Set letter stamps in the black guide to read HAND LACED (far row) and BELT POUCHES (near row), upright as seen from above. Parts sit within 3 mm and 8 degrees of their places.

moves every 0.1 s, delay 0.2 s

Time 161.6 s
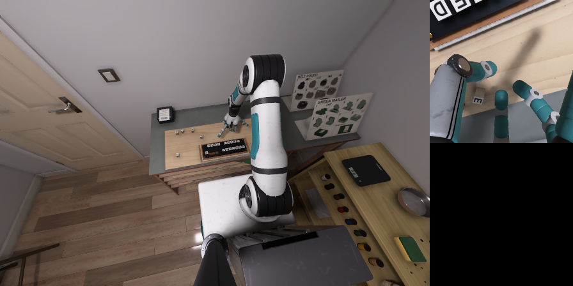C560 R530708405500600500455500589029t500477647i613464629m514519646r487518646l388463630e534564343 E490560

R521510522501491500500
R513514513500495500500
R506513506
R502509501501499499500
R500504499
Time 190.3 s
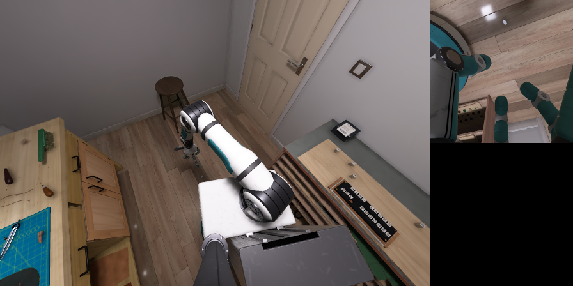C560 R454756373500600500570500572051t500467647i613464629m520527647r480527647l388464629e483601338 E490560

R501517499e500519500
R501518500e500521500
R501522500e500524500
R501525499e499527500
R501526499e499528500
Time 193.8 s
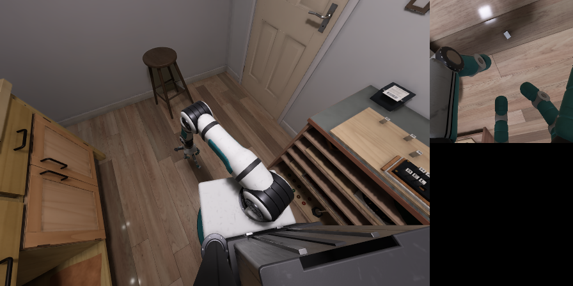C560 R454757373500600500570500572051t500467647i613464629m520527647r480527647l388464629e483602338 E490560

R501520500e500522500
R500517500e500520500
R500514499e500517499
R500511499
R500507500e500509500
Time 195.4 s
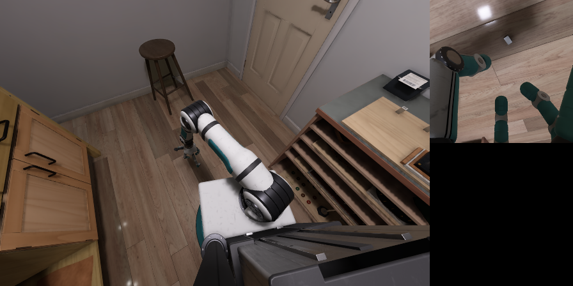C560 R454756373500600500570500572051t500467647i613464629m520527647r480527647l388464629e483601338 E490560

R500527500e499529501
R500523500e500525501
R500521500e500523500
R501521499e500523500
R501523499e500524500
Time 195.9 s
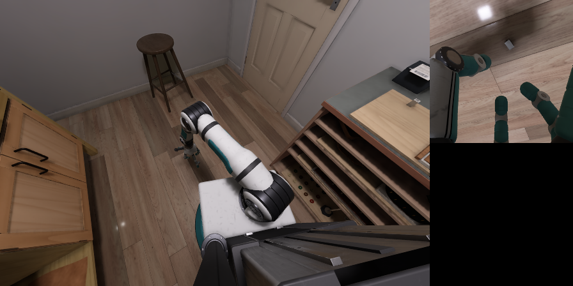C560 R454758373500600500570500572051t500467647i613464629m520527647r480527647l388464629e483602338 E490560

R500522500e500524500
R500522500e500524500
R500521500e500523500
R500521500e500523500
R501521500e500523500
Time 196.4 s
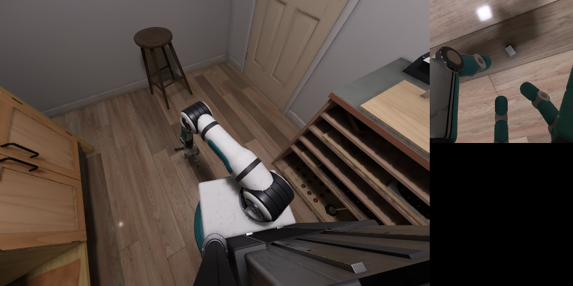C560 R454758373500600500570500572051t500467647i613464629m520527647r480527647l388464629e483602338 E490560

R501521499e500523500
R500521500e500524500
R500522500e500525500
R500522500e500524500
R500522499e500524500
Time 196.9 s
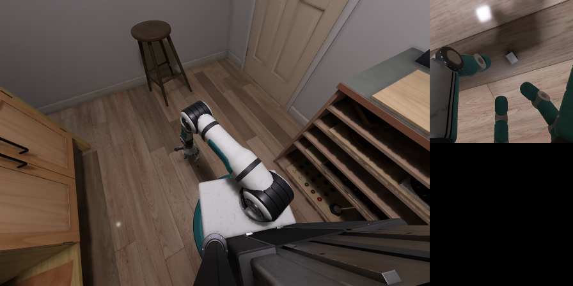C560 R454757373500600500570500572051t500467647i613464629m520527647r480527647l388464629e483602338 E490560

R500522499e500524500
R501522500e500524500
R501519500e500522500
R500515500e500517499
R500510500
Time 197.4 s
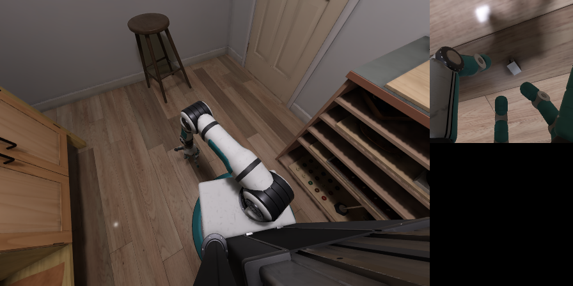C560 R454757373500600500570500572051t500467647i613464629m520527647r480527647l388464629e483602338 E490560

R500504500e500507500
hold
hold
hold
hold
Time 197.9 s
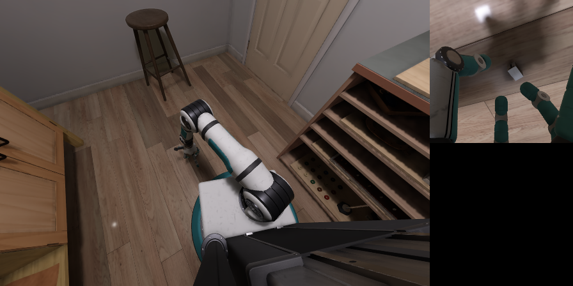C560 R454755373500600500570500572051t500467647i613464629m520527647r480527647l388464629e483601338 E490560

R500501500
R500503501
R501506502
R502508503
R502510504
R502514504499500500500
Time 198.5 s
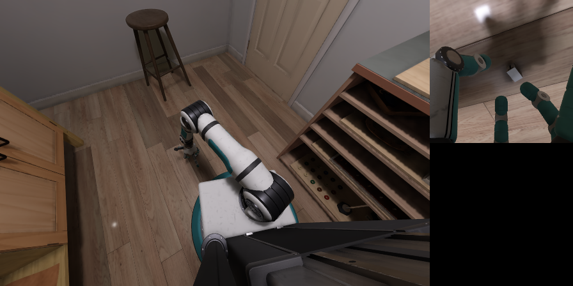C560 R454757374500600500570500572051t500467647i613464629m520527647r480527647l388464629e483603338 E490560

R501517502
R501521500
R500522500
R500521500
R500518500
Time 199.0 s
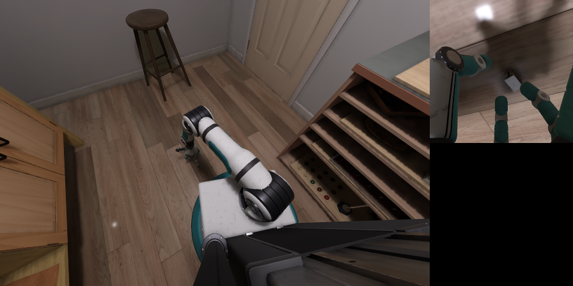C560 R454765375500600499570501572051t500467647i613464629m520527647r480527647l388464629e484612340 E490560

R501513500
R501508500
R500503500
R500501500
hold
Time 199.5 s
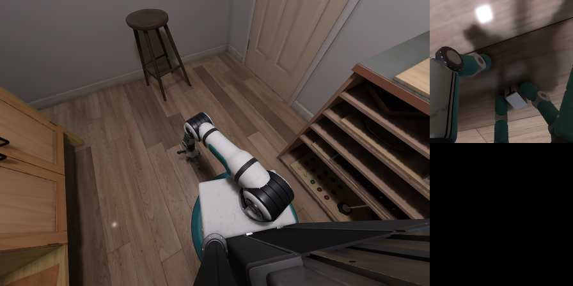C560 R455774375500600499570500572051t500467647i613464629m520527647r480527647l388464629e484621340 E490560

hold
Rt500502500m499499500r501499500
R500501499500499500500t500505500m498496500r503496500
Rt500505500
Rt500505500m497496500r504496500
Rt500504500m497496500
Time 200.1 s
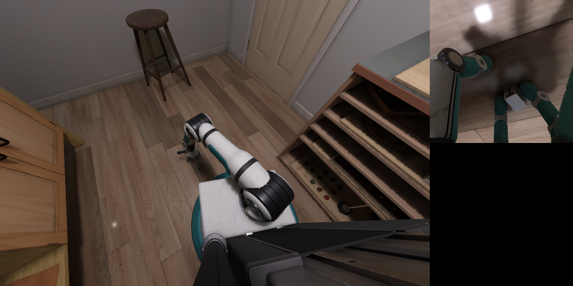C560 R455775375500600500569500572048t500470647i613464629m519526647r480526647l388464629e484621340 E490560

Rr504495500
hold
Rt500503499i498500502m499498499r503496499l501500501
R499500500i495501504m499498499r503496498l504501504
R499499500t500499500i500500499m500499500r504495499l499500500
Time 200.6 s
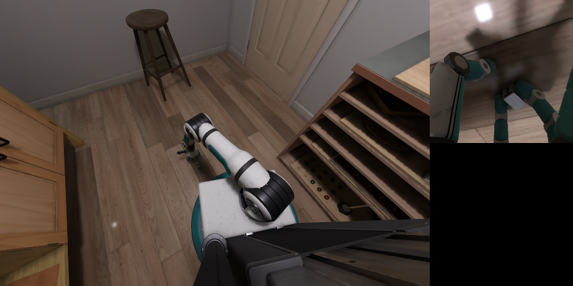C560 R455774375501600500569499572040t500474647i613464629m516521647r481525648l388464629e483621340 E490560

R499495500i502500498r504495499
R500492500m499501501
R500491500r504497499l498499498
R500491499
R500492500
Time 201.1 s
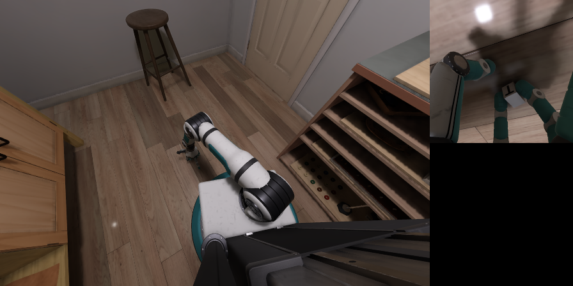C560 R455773375500600500569500572036t500474646i613464629m517521647r484520647l389464631e483619340 E490560

R500493500m497499499l500500499
hold
R500497500
Rm496499498r503500499
Rl500500501
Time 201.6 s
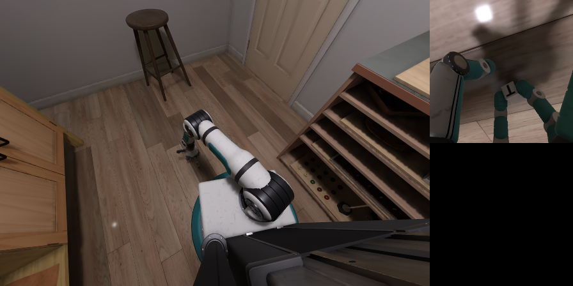C560 R454770375500600500569500572036t500474646i613464629m517521647r485519647l388464630e483616340 E490560

Rr503501499
Rm496500499l500500501
hold
Rm496500499
Rl499500499
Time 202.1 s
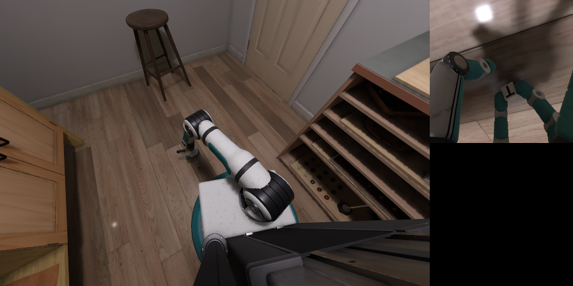C560 R454770375500600499569500572036t500474646i613464629m516521646r484520647l388464630e483616340 E490560

R499498500
Rm496499499
Rl498499498
hold
hold
R502498501498501502500
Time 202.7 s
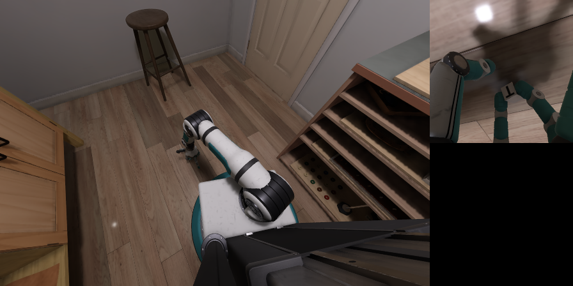C560 R454770375500600499569500572036t500474646i613464629m515521646r484521647l388464630e483616340 E490560

R503497502495501505500r504500499
R503496503491500509500m495499500
R503495503487500513500
R504495504485500515500r505500499
R504496505483500517500
